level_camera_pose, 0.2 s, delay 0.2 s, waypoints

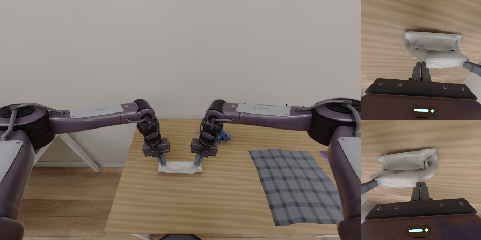R 80 591 302, -23 93 -29, 97 23 -7, 2. L -81 591 303, 24 93 -29, 97 -23 8, 3. Base. Head 0 45. Camera 1533, 0 71 70, 100 0 0
R520648325477593471597523493002 L480648326524593471597477508003 B500500500 E500500

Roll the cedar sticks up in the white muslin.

R520648327476592470597523493003 L480647327524593471597477508004
